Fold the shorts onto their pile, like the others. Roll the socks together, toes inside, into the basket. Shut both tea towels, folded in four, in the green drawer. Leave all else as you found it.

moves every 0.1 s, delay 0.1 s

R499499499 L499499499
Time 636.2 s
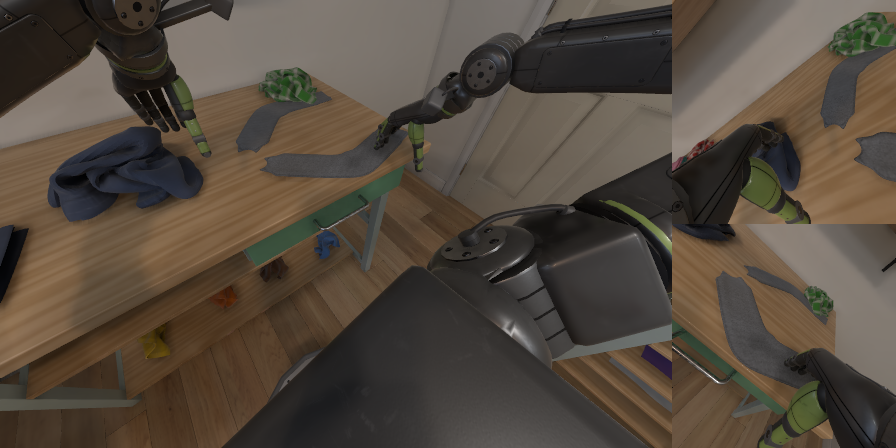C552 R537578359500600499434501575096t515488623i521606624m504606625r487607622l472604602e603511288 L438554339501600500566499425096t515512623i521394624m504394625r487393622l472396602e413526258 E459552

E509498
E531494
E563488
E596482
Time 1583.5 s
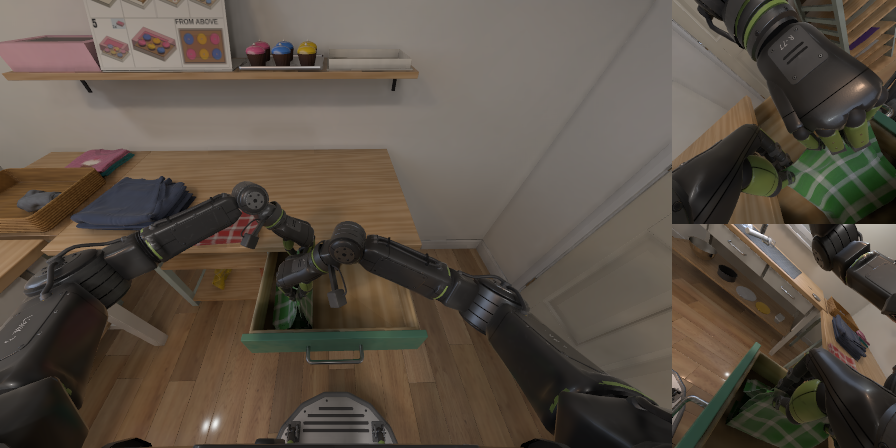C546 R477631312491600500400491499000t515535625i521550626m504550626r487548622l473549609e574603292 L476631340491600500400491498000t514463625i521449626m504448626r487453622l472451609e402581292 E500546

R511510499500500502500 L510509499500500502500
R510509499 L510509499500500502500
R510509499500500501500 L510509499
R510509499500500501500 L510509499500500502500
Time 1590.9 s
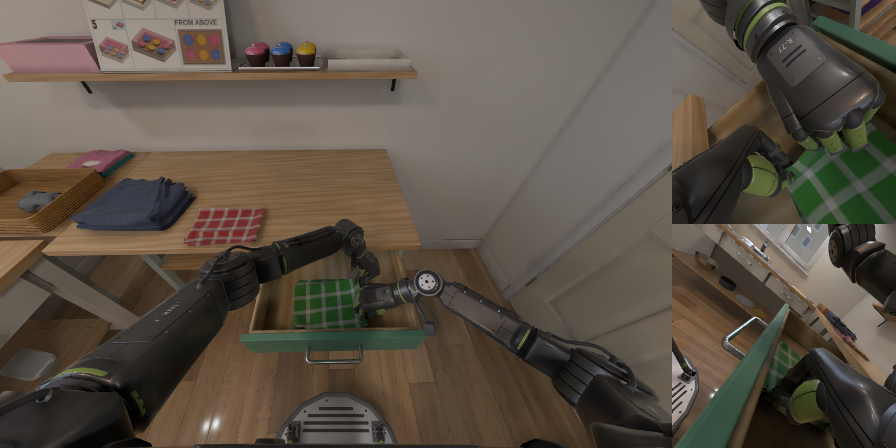C546 R520665313470596500405470498000t515535625i521550626m504550626r487548622l473549609e604609262 L520666342471596500404471498000t514463625i521449626m504448626r487453622l472451609e452593301 E500546

R503504499 L502504500
R502504500 L502503499
L501501499
R500499499
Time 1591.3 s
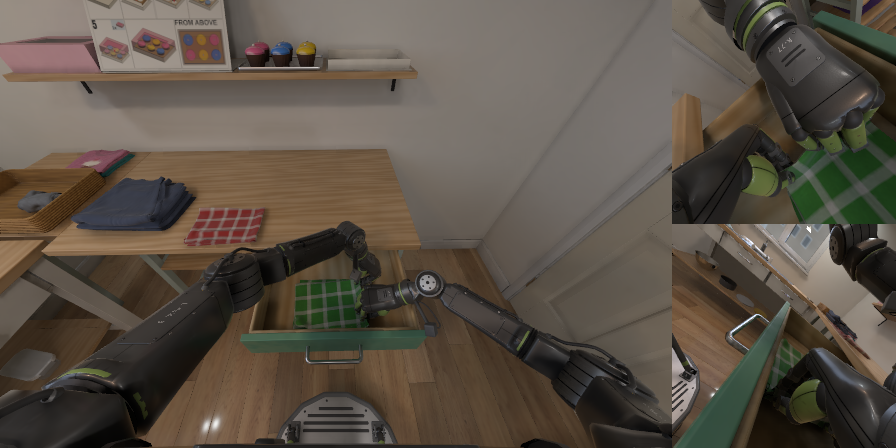C546 R521667314470595500405470499000t515535625i521550626m504550626r487548622l473549609e604609262 L521667342471596500404471498000t514463625i521449626m504448626r487453622l472451609e454594301 E500546

hold
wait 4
R499499499t504532486i498482492m501492496r500502500l499502500 Lt505466484i498517493m501509495r500497500l499498500
Rt502514494i500498498m500504498r500507500l497510501 Lt502485493i499501498m500497498r500493500l498490501
Rt500492500i500516501m500521502r500518500l498521501 Lt501508499i500485500m500484499r498475502l499478501
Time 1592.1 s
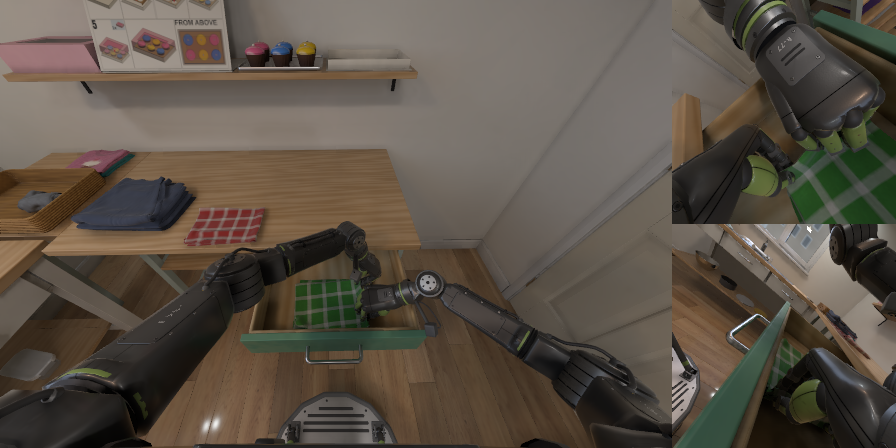C546 R521667313470596500404470498000t515535625i522550626m504550626r487549622l472550609e604609262 L521668342471596500404471498000t514463625i520449626m505447626r487452621l472450609e454594301 E500546

Rt500484500i500520500m500522500r500520501l500521500 Lt501517500i501481500m499481500r499477500l501479500
Rt500481500i499519499m500516499r501513500l502515499 Lt501521500i500483499m500484500r501485499l501487499
Rt500490500r500509499l501508499 Lt500511500i500490499m500493500r502494499l501493499
Rr500505499l501503499 Li500496500
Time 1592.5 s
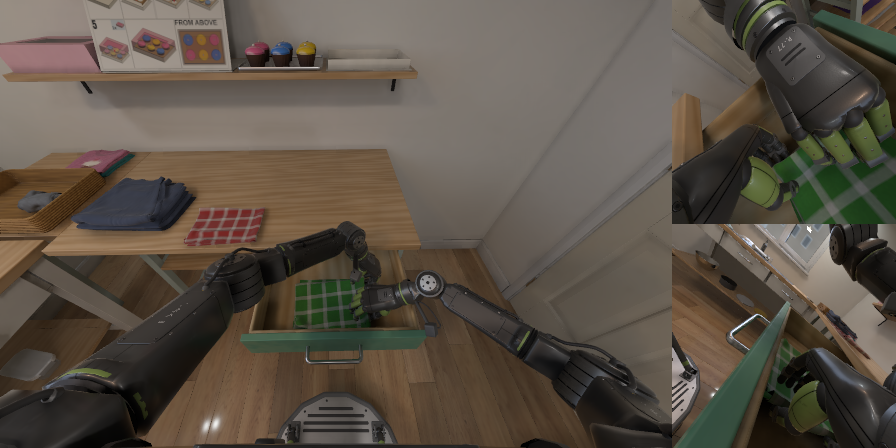C546 R521667313470596500405470498036t515521624i521571625m504572625r488569622l472573610e604609262 L521668342471596500404471498035t515479624i521430625m504427625r487428622l472428610e454594301 E500546

Rt500501500i500501500
Rt500501500
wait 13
R504496499500500499500 L504495499500501499500
R508492499500500498500 L508490499500501498500
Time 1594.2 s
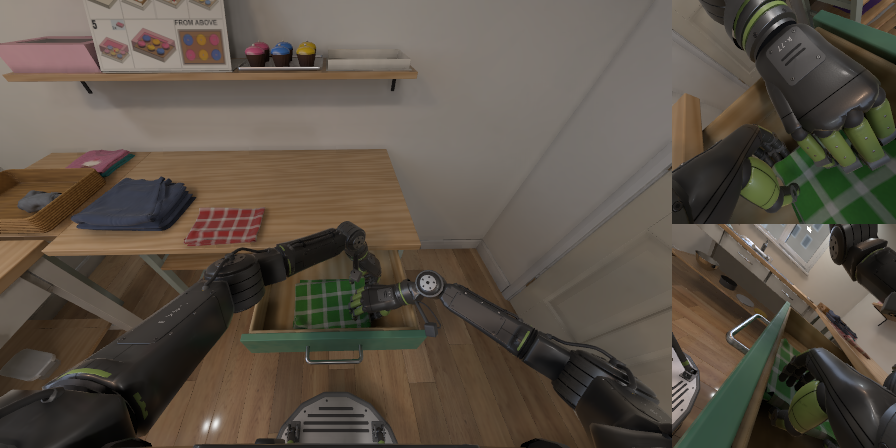C546 R522667313471596499404471499038t515520624i521573625m504573625r487573622l473575609e604609261 L521667342471596500404471499038t515480624i521427626m504427625r488427622l472425609e455594301 E500546

R508486500501500497500e510489504 L508485499500500497500
R504483500500500496500 L504483499500500496500e494493505
R501481500500500496500 L501482499500500496500
R500482499500500496500 L500481500500500496500
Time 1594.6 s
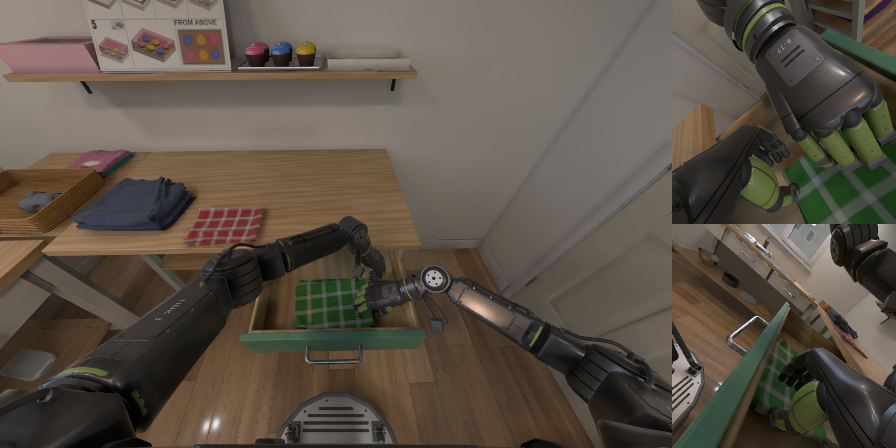C546 R524661314475597500403475498038t515520624i521573625m504573625r487573622l473575609e607605263 L524661342475597500403475499038t515480624i521427626m504427625r488427622l472425609e453592302 E500546

R498482498500500497500 L498481499500500497500
R496481499500500498500 L496481499500500498500
R495481499500500498500 L495482499500500498500
R495482499500500498500 L494482499500500497500
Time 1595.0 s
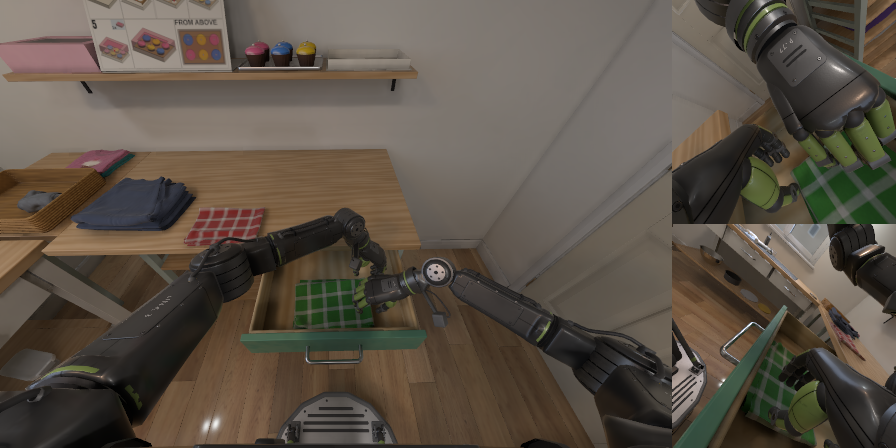C546 R524654313479598500402479498038t515520624i521573625m504573625r487573622l473575609e609602265 L524654342479598500402479499038t515480624i521427626m504427625r488427622l472425609e449590303 E500546

R495482499500500497500 L494482499500500497500
R494482499 L494482499500500498500
R494481499500500498500 L495482499500500498500
R494482499500500498500 L494482499500500498500
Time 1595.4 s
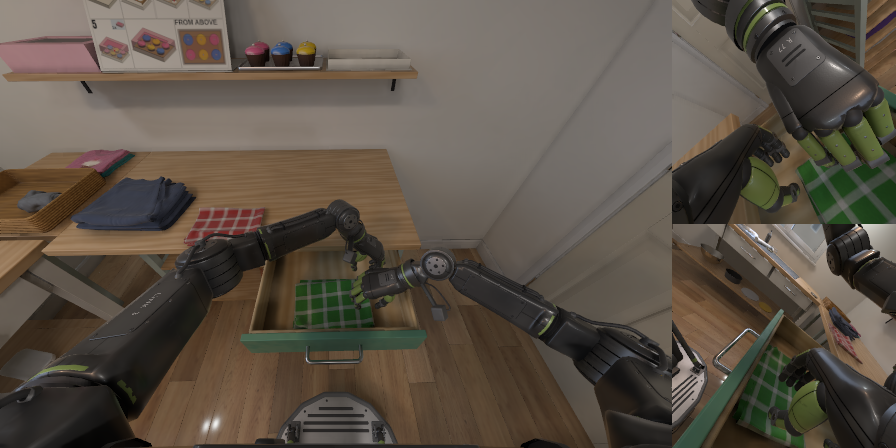C546 R522647313482598500402482498038t515520624i521573625m504573625r487573622l473575609e610599267 L522646342483599500401483499038t515480624i521427626m504427625r488427622l472425609e444588304 E500546

R493482500500500498500 L493482500500500498500
R492484500 L491483501
R491484501500500499500 L491484500500500499500
R490484501 L491484500
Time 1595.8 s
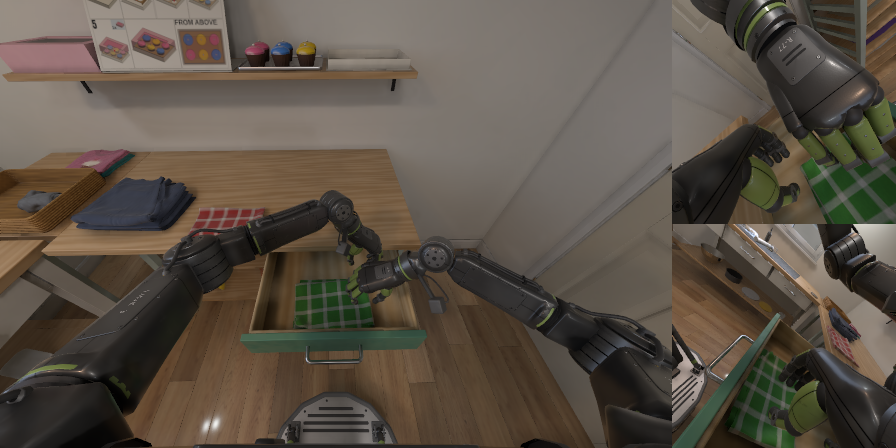C546 R519639314485599500401485498038t515520624i521573625m504573625r487573622l473575609e609597271 L519639342485599500401485499038t515480624i521427626m504427625r488427622l472425609e438585305 E500546

R490484500500500499500 L491484501500500499500
R491484500 L491484501
R491484500500500499500 L491484500500500499500
R491484501 L491484500
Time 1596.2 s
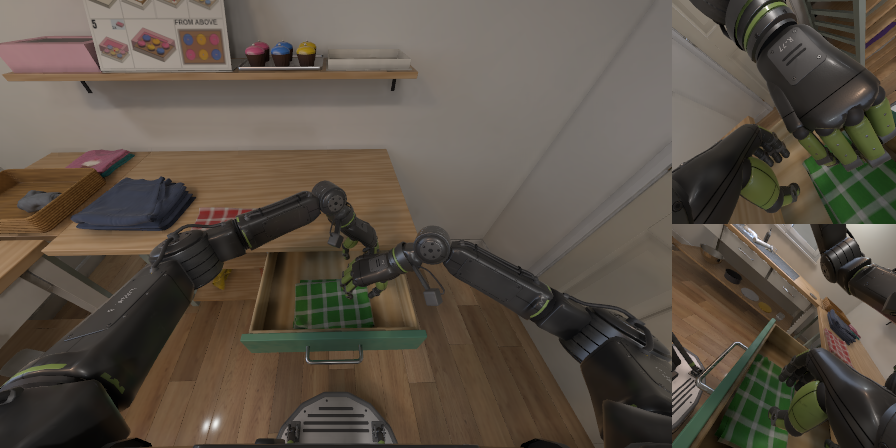C546 R516633314486599500401486498038t515520624i521573625m504573625r487573622l473575609e607596274 L515633343486599500401486499038t515480624i521427626m504427625r488427622l472425609e435583305 E500546

R491484500500500499500 L491484501500500499500e492491502
R492485500 L492485501
R494490500 L494491500
L497496499
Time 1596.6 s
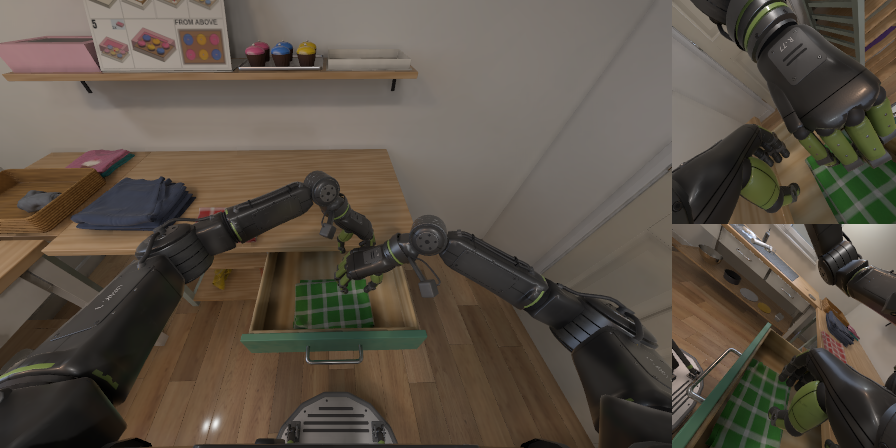C546 R513627315487599500401487498038t515520624i521573625m504573625r487573622l473575609e605595278 L512627344488599500401488499038t515480624i521427626m504427625r488427622l472425609e432580306 E500546

hold
hold
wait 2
B501503500
B505510500
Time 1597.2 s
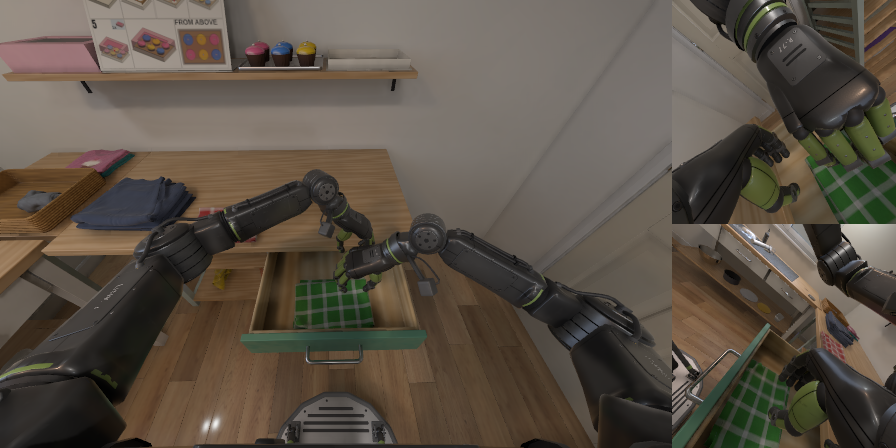C546 R513627315487599500401487498038t515520624i521573625m504573625r487573622l473575609e604595279 L512627344488599500401488499038t515480624i521427626m504427625r488427622l472425609e431580306 E500546

L498499499500500499500 B510521500
R496499500500500499500 B516532500
B520541500
B524549500
